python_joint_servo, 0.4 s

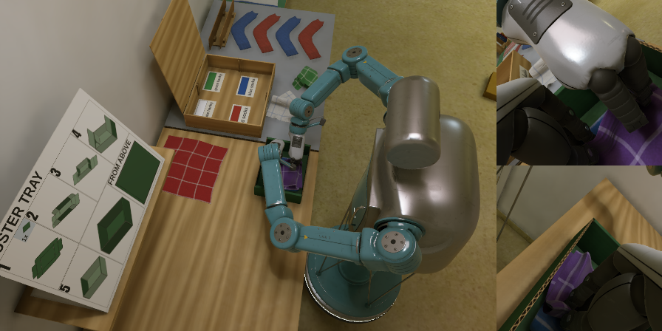R joints 70 59 -82 120 91 -51 -40, 378 -154 40, 0 0 -100, -3 100 0, 0, tips 14 35 125, 21 49 125, 3 50 125. L joints 69 0 -75 75 70 -60 -22, 451 -151 41, 0 -2 -100, -2 100 -2, 0, tips 15 -35 125, 22 -49 125, 4 -50 125. Torso joints 252. Base. Camera 362 618 1256, 13 -50 -85, -97 -25 0
right.servo_j([1.229, 1.035, -1.439, 2.088, 1.592, -0.891, -0.705])
right.gripper.move(0.000)
right.move_thumb(0.014, 0.035, 0.125)
right.move_index(0.021, 0.049, 0.125)
right.move_middle(0.003, 0.050, 0.125)
left.servo_j([1.210, -0.006, -1.301, 1.317, 1.217, -1.039, -0.381])
left.gripper.move(0.000)
left.move_thumb(0.015, -0.035, 0.125)
left.move_index(0.022, -0.049, 0.125)
left.move_middle(0.004, -0.050, 0.125)
torso.move(0.252)
base.move(0.000, 0.000, 0.000)

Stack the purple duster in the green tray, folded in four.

right.servo_j([1.219, 1.056, -1.438, 2.077, 1.612, -0.887, -0.745])
right.move_thumb(0.018, 0.066, 0.112)
right.move_index(0.019, 0.030, 0.116)
right.move_middle(0.005, 0.040, 0.120)
left.servo_j([1.234, -0.030, -1.343, 1.275, 1.243, -0.998, -0.381])
left.move_thumb(0.018, -0.065, 0.111)
left.move_index(0.018, -0.029, 0.115)
left.move_middle(0.005, -0.040, 0.119)
